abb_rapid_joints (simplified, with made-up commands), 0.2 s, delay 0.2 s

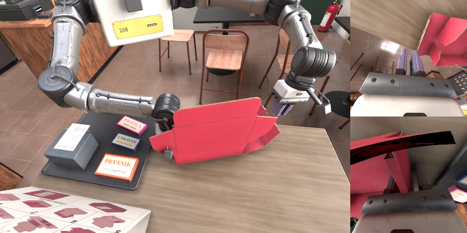R joints 72 10 -92 78 73 -82 75, 536 20 894, 0 0 -100, -9 -100 0, 35. L joints 77 56 -84 82 93 -81 19, 569 387 984, -2 -17 -98, -9 -98 18, 12. Torso joints 383. Camera 917 -16 1434, -68 10 -72, 23 97 -8
T_ROB_R: MoveAbsJ [71.8,10.2,-91.8,78.3,73.4,-81.5,74.5], v10, fine, tool0;
T_ROB_R: g_MoveTo 34.7;
T_ROB_L: MoveAbsJ [77.2,56.4,-84.3,82.0,93.4,-80.9,19.3], v10, fine, tool0;
T_ROB_L: g_MoveTo 11.5;
Set_torso [382.9];

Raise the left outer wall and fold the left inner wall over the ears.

T_ROB_R: MoveAbsJ [71.1,9.9,-92.4,77.0,73.1,-81.1,74.3], v30, fine, tool0;
T_ROB_L: MoveAbsJ [71.5,54.6,-84.7,78.5,91.4,-75.5,16.9], v200, fine, tool0;
